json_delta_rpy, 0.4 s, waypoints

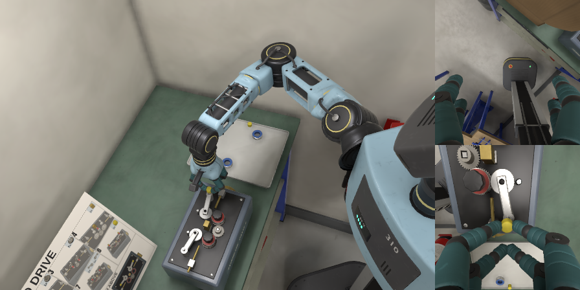R 394 -337 1025, 0 0 -100, 81 -59 0, 10, tips 18 -14 130, 19 13 130, -19 5 130, -19 -6 130. L 378 162 1218, 0 0 -100, 0 -100 0, 112, tips 19 66 131, 19 -66 131, -19 -66 131, -19 66 131. Base. Camera 419 207 1978, -7 -57 -82, -96 25 -10

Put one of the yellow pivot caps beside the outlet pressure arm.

{"right": {"position": {"x": 2.4, "y": -1.4, "z": -4.2}, "grip": 0.00, "thumb": {"thumb_x": 0.0, "thumb_y": 8.4, "thumb_z": -3.4}, "index": {"index_x": 0.0, "index_y": -13.6, "index_z": -5.7}, "middle": {"middle_x": 0.0, "middle_y": -12.5, "middle_z": -6.2}, "ring": {"ring_x": 0.0, "ring_y": 12.9, "ring_z": -6.4}}, "left": {"position": {"x": 0.7, "y": 0.2, "z": -0.4}}, "base": {"forward": 0.1, "left": 0.0, "turn_left": 0.0}}
